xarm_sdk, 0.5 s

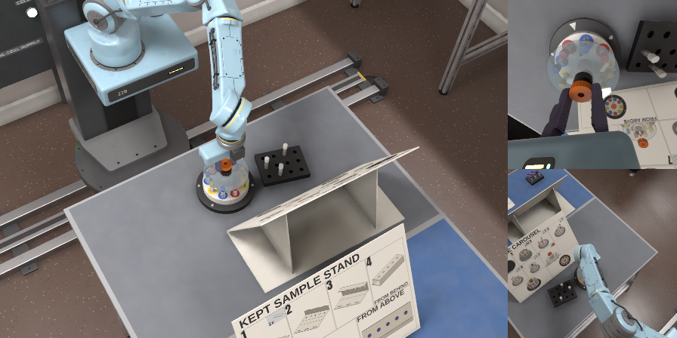R 661 50 117, 0 0 -100, 3 100 0, 30. Camera 1476 -425 1445, -47 32 -82, 52 85 3
arm.set_servo_cartesian([661.2, 50.3, 116.8, 179.9, 0.1, 178.4])
arm.set_gripper_position(353)

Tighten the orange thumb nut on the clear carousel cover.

arm.set_servo_cartesian([674.0, 42.1, 115.7, 179.9, 0.1, 115.3])
arm.set_gripper_position(1)
